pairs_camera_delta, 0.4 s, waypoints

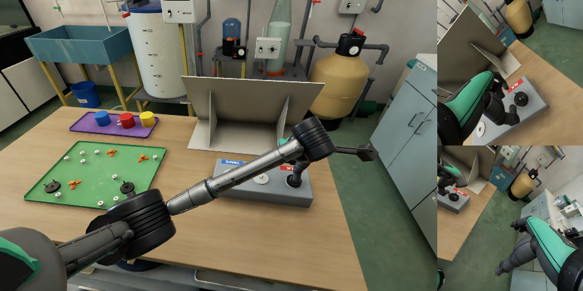R 417 92 301, 1 75 66, 29 -63 72, 96, tips 15 -12 123, 21 106 124, 4 106 125, -13 107 122, -28 104 102. L 204 69 567, 1 74 67, -24 65 -72, 24, tips 17 -19 107, 16 -74 107, 6 -44 74, -10 -40 66, -22 -39 59. Base. Head 17 39. Camera 532, -1 -75 -66

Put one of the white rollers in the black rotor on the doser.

R: position x=-1 y=+0 z=+0 thumb thumb_x=+0 thumb_y=+0 thumb_z=+0 | L: position x=-126 y=+1 z=-11 rotation rx=-0.2 ry=+13.7 rz=+12.7 grip=-7 thumb thumb_x=+0 thumb_y=-5 thumb_z=+0 index index_x=+1 index_y=+6 index_z=+0 middle middle_x=+0 middle_y=+0 middle_z=+1 ring ring_x=+0 ring_y=+1 ring_z=+0 little little_x=+1 little_y=+0 little_z=+0 | base forward=+0 left=+0 turn_left=+0.0
